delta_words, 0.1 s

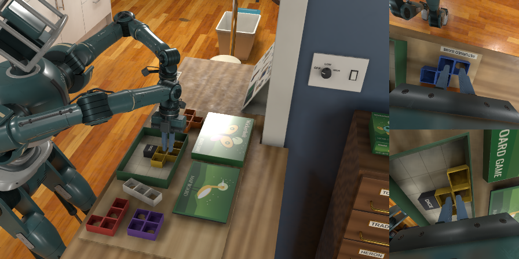R -80 936 1195, -5 98 -18, 97 0 -26, 11. L -108 922 1454, -13 99 3, 25 0 97, 24. Base. Camera 992, 1 58 81, 100 -1 0

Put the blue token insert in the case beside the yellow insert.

R left 1 up 21 near 5 tipaway 0 L down 18
